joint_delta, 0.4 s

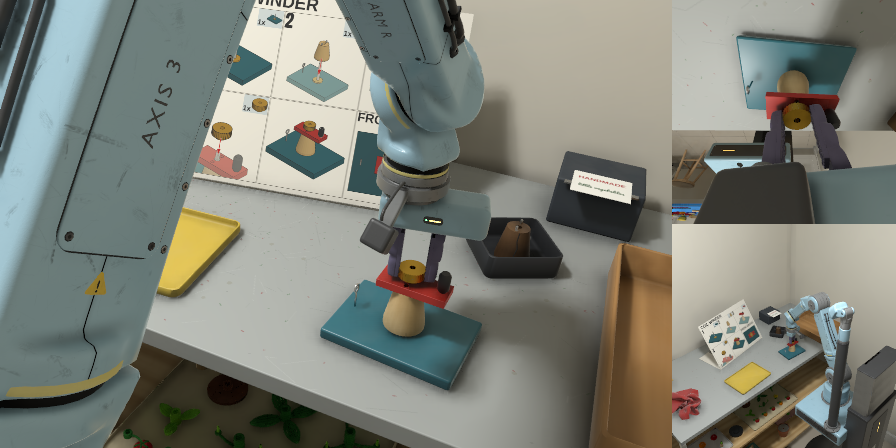R joints 9 24 -2 114 -11 49 -38, 500 -84 914, 0 0 -100, 22 -98 0, 26. Torso joints 453. Base. Camera -37 -213 1287, 80 30 -52, 40 -92 7

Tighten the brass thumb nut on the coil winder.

R381526344479595516951474 T501 B500500500
